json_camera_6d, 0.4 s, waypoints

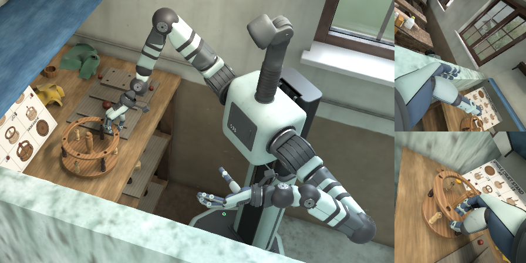R -320 -6 1955, -11 80 58, -88 19 -43, 17, tips 12 25 104, 19 54 105, 6 55 106, -8 36 46. L 40 145 1413, -79 -55 28, 62 -68 39, 81, tips 13 10 103, 18 -89 104, 3 -89 105, -11 -90 102. Base. Camera 1553, 9 -69 -72
{"right": {"position": [-0.320, -0.006, 1.955], "rotation": [0.453, 0.564, -0.690, -0.884, 0.186, -0.429], "gripper": 0.017, "thumb": [0.012, 0.025, 0.104], "index": [0.019, 0.054, 0.105], "middle": [0.006, 0.055, 0.106], "ring": [-0.008, 0.036, 0.046]}, "left": {"position": [0.040, 0.145, 1.413], "rotation": [0.022, -0.482, -0.876, 0.616, -0.683, 0.392], "gripper": 0.081, "thumb": [0.013, 0.010, 0.103], "index": [0.018, -0.089, 0.104], "middle": [0.003, -0.089, 0.105], "ring": [-0.011, -0.090, 0.102]}, "base": [0.000, 0.000, 0.000]}

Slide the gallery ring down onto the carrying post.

{"right": {"position": [-0.321, -0.003, 1.956], "rotation": [0.451, 0.565, -0.690, -0.884, 0.180, -0.431], "gripper": 0.002, "thumb": [0.014, 0.043, 0.099], "index": [0.018, 0.044, 0.102], "middle": [0.005, 0.044, 0.102], "ring": [-0.008, 0.037, 0.046]}, "left": {"position": [0.040, 0.145, 1.413], "rotation": [0.023, -0.483, -0.875, 0.617, -0.683, 0.392], "gripper": 0.081, "thumb": [0.013, 0.010, 0.103], "index": [0.018, -0.089, 0.104], "middle": [0.003, -0.089, 0.105], "ring": [-0.011, -0.090, 0.102]}, "base": [0.000, 0.000, 0.000]}
